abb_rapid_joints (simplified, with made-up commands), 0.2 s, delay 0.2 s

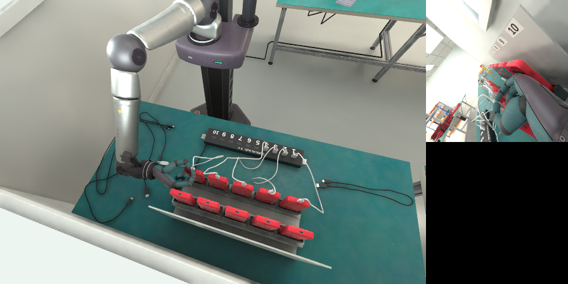R joints 16 82 11 57 -110 -94 132, 581 127 159, -65 76 1, 76 65 0, 0, tips 19 37 105, 18 56 110, 7 45 63, -10 43 56, -22 41 51. Torso joints 743. Base. Camera 755 275 754, -42 -18 -89, -29 96 -6
MoveAbsJ [15.9,82.2,10.9,57.2,-110.4,-93.8,131.9], v10, fine, tool0;
g_MoveTo 0.0;
Set_thumb [18.6,37.3,105.1];
Set_index [18.2,56.4,110.1];
Set_middle [6.5,45.1,62.6];
Set_ring [-9.9,43.4,56.2];
Set_little [-22.1,41.2,51.0];
Set_torso [743.1];
Set_base [0.0,0.0,0.0];

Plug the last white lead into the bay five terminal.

MoveAbsJ [16.1,82.4,10.8,57.1,-110.4,-94.1,131.9], v20, fine, tool0;
g_MoveTo 0.2;
Set_thumb [19.9,53.8,95.4];
Set_index [23.1,37.3,95.5];
Set_middle [6.5,45.3,63.4];
Set_ring [-9.9,42.6,56.6];
Set_little [-21.8,41.3,51.2];
